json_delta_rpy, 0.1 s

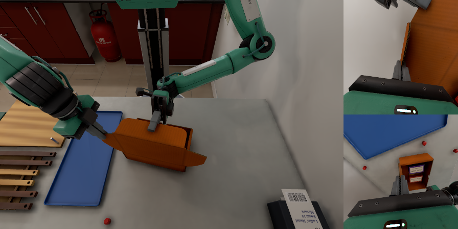R 623 -151 194, 6 31 -95, -96 27 2, 2. L 627 4 216, 95 -27 15, 15 -3 -99, 2. Base. Camera 868 48 619, -58 4 -81, 6 100 0

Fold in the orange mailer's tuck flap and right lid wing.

{"right": {"grip": 0.00}, "left": {"position": {"x": 0.5, "y": 0.0, "z": 3.9}, "rotation": {"roll": 1.4, "pitch": 5.4, "yaw": 0.1}, "grip": 0.00}}
